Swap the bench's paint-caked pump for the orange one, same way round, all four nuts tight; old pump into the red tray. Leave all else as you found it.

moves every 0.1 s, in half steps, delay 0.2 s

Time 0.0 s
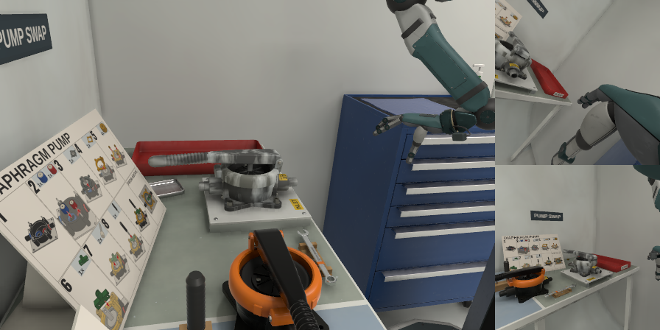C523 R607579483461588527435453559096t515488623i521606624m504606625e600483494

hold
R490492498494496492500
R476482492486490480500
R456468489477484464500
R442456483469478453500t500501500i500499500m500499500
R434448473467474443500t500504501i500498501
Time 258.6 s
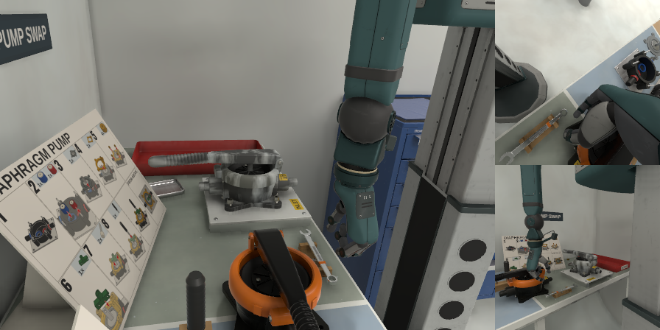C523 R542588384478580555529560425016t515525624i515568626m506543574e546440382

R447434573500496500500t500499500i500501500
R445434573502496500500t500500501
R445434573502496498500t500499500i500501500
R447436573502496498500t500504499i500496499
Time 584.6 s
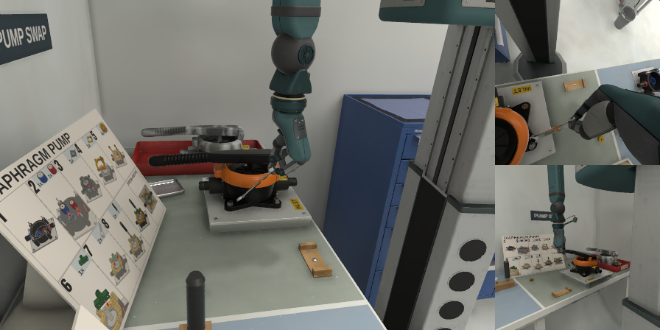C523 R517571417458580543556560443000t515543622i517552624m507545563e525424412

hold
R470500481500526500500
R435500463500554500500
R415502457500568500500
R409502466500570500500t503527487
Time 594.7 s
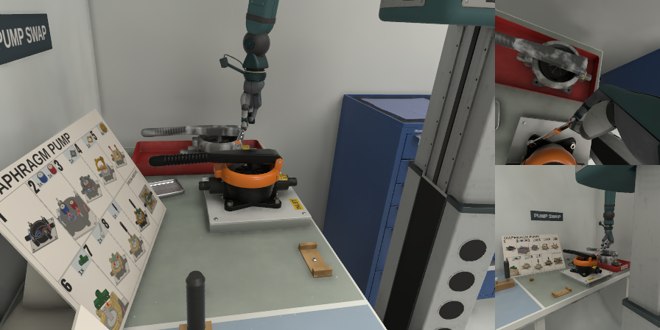C523 R504575500475580445535560572000t513543622i517551624m507545563e527430496

R518494488
R504486514498500498500
R498480528498488498500
R465484553500452500500
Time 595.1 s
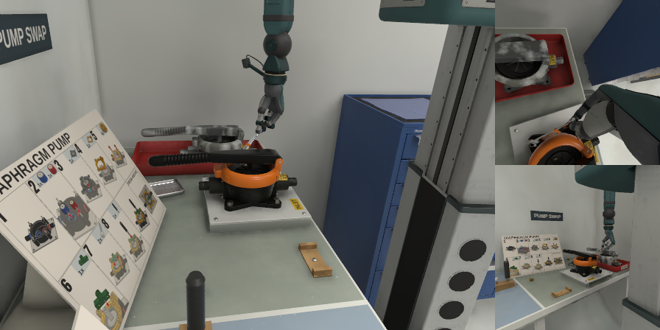C523 R513574493457580458558560555000t513543622i517551624m507545563e526427493

R419492577500410502500
R383498576500388502500
R365500550500384500500
R354500517500384500500
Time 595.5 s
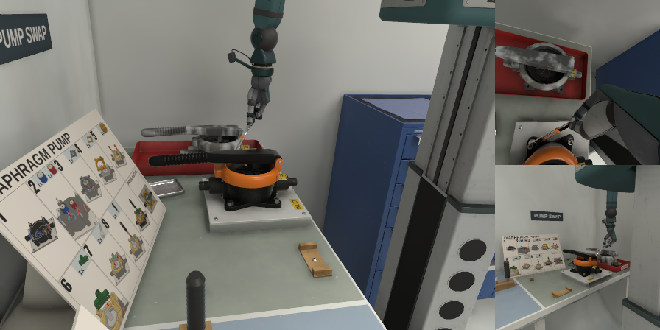C523 R503571505478580444530560574000t513543622i517551624m507545563e529426497

R354498483500382502500
R361500454500384502500t504525487i506472483
R373500426500384502500
R390500400500384502500
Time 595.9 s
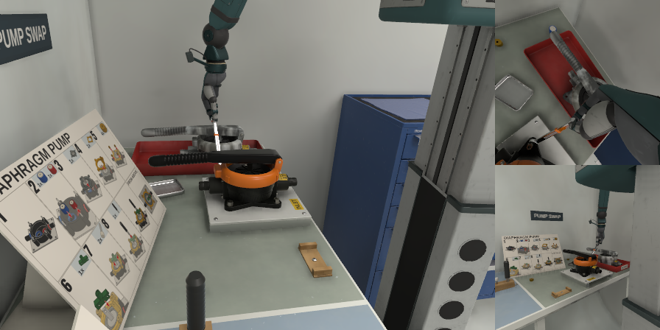C523 R475571506528579446465561571000t513543622i517551624m507545563e522439492

R416498385500390504500
R455502419500430502500
hold
R500500496500496502500
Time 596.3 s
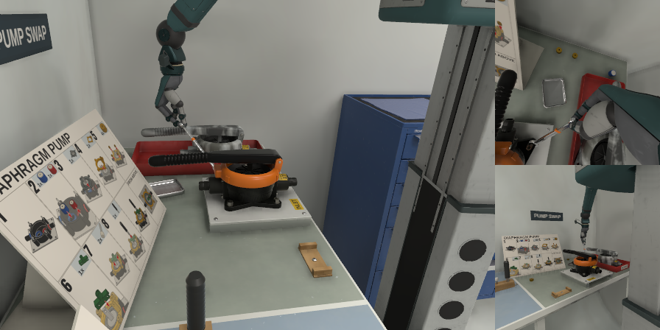C523 R456571488558579481424561525000t513543622i517551624m507545563e514454477

hold
hold
R500500498500502500500
hold
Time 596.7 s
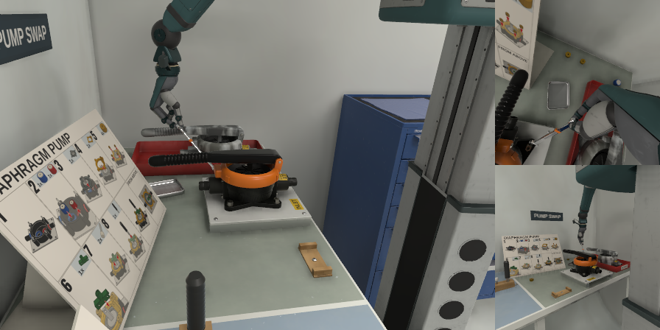C523 R456571487558580484423560521000t513543622i517551624m507545563e513455474

R508504502500504500500
R520508502500508502500
R526514502500508502500
R522516500
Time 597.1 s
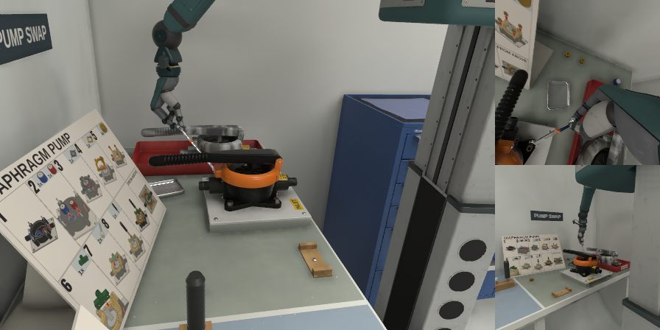C523 R457572487557580483423560523000t513543622i517551624m507545563e513454474

R518514504500506500500
R512508514500514498500
R521504538500536498500t505524489
R543506565498566498500
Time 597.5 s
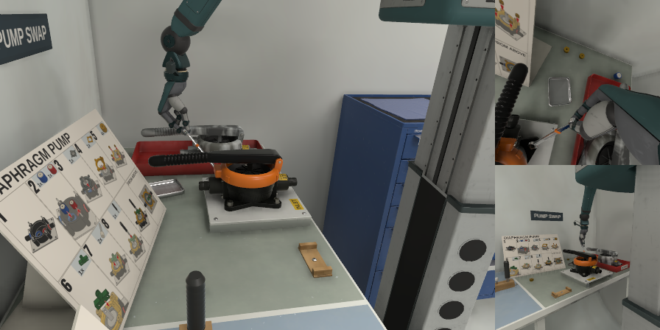C523 R461575487556581480424559527000t513544622i517551624m507545563e514452475

R569508581498592496500
R595506578498608496500
R615504560500616496500
R631502534500618498500
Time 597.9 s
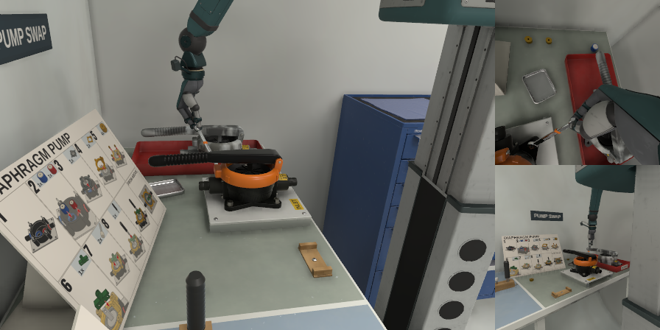C523 R470576500540579454448561560000t513544622i517552624m507545563e517449484

R636500504502620498500
R636500476502618500500
R627500448502618500500
R613500424500618498500
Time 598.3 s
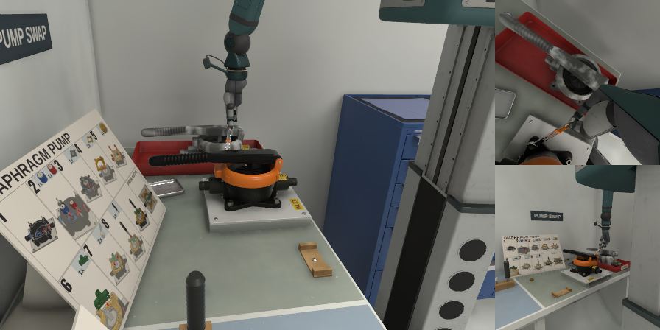C523 R494575505493579440511561579000t513544622i517552624m507545563e525436495

R579498429500592498500
R535498463
R508490498500508498500
R506480516
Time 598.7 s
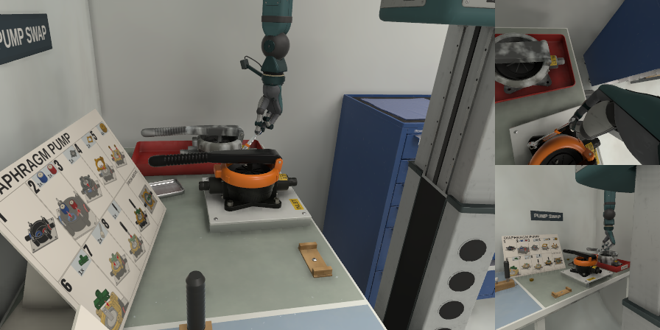C523 R513575493456580459560560553000t513544622i517552624m507545563e526428494

R487480540500472500500
R443490571500428502500
R399498584500396502500
R371500566500386500500
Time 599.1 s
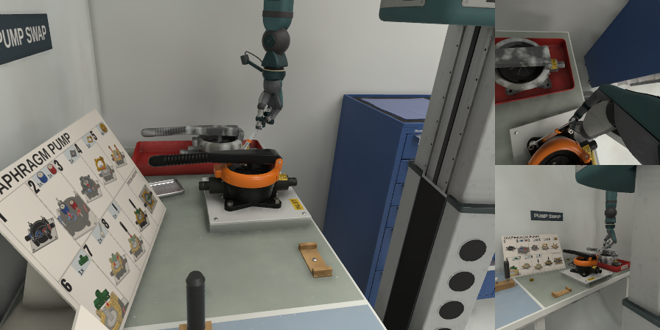C523 R511572498462580454553560560000t513544622i517552624m507545563e528425495

R357500535500384500500
R354500501500384502500
R355500469500382502500
R363500438500382502500
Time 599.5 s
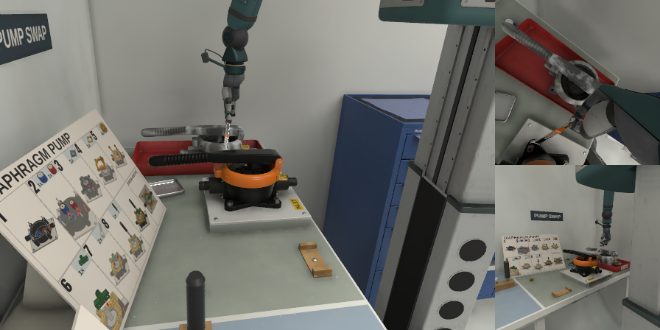C523 R486572509507579439493561579000t513544622i517552624m507545563e526434496

R378500412500384502500
R400500388500384504500
R434500399500410502500
R471500443500452502500
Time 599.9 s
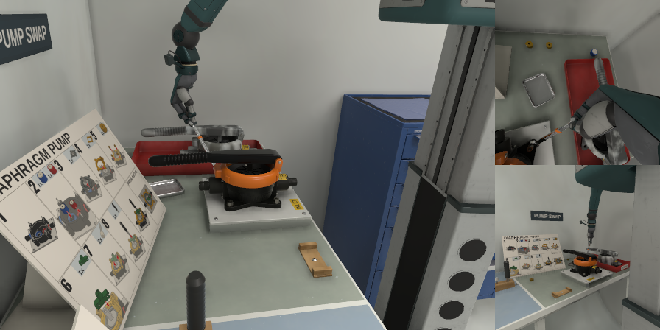C523 R461572497550579464436561547000t513544622i517552624m507545563e517450484

hold
Rt505523489i506471482
R500500500
R506502498500504500500
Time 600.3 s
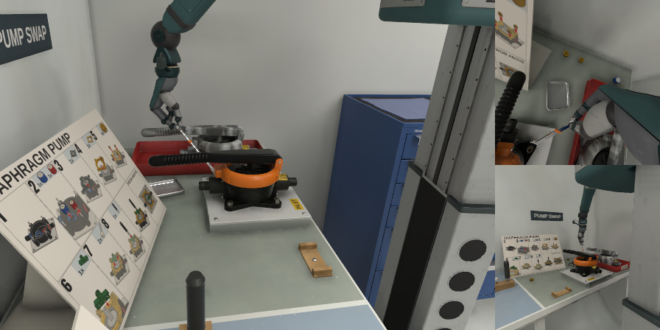C523 R455572487558580482424561524000t513544622i517552624m507545563e513456474

R522502498500506502500
R530506497
R526512498
R520512504500506500500
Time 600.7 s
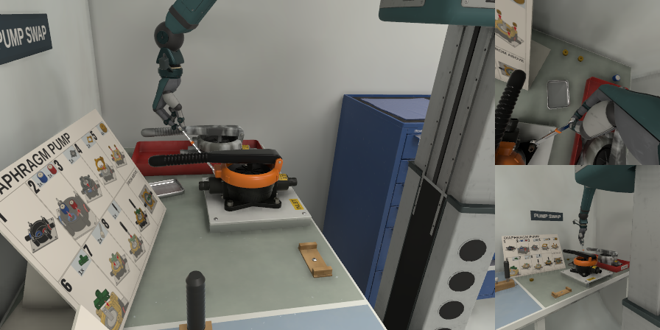C523 R458573487556580480424560526000t513543622i517552624m507545563e513454475

R514506514500514500500
R521502536500536498500
R543504563498566498500
R569506579498592498500
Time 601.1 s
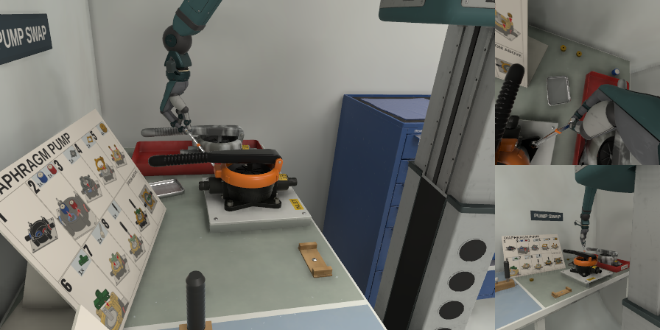C523 R462574488555580476426560532000t513544622i517552624m507545563e514451476

R595502574500608498500
R615502558500616498500
R627502534500618498500
R632502504500618500500
